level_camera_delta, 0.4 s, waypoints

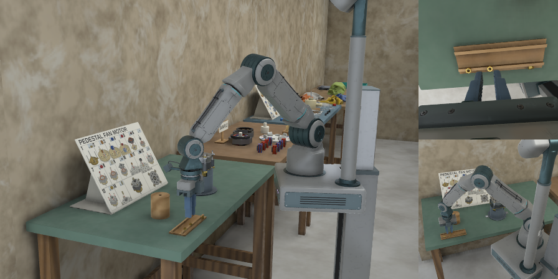R -57 572 1519, 0 100 0, 38 0 92, 19. Base. Camera 1450, 0 21 98, 100 -1 0

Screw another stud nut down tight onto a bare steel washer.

R501533504500498501500 B500500500
